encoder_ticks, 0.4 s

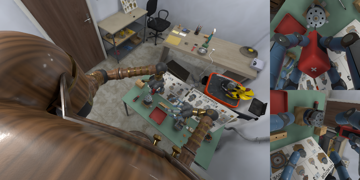R joints 15 -4 -6 104 53 -105 -44, 500 -87 297, -2 79 -62, 70 45 56, 116, tips 0 -68 179, 67 0 179, 0 67 179, -67 0 179. L joints 48 46 -94 111 47 -102 -41, 559 115 344, -1 0 -100, 18 98 0, 35, tips 0 27 179, 29 -1 179, 0 -27 179, -26 -1 178. Torso joints 731. Base. Camera 93 35 1137, 41 25 -88, 51 -86 0
2223,2006,1982,3231,2649,855,1552,116,0,-68,179,67,0,179,0,67,179,-67,0,179,2598,2571,977,3307,2586,892,1583,35,0,27,179,29,-1,179,0,-27,179,-26,-1,178,731,0,0,2048

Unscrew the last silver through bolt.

2223,2007,1982,3229,2649,856,1551,116,0,-68,179,68,0,179,0,68,179,-68,0,179,2583,2551,961,3317,2566,889,1611,20,2,-4,160,-16,0,148,1,16,147,14,0,149,731,0,0,2048
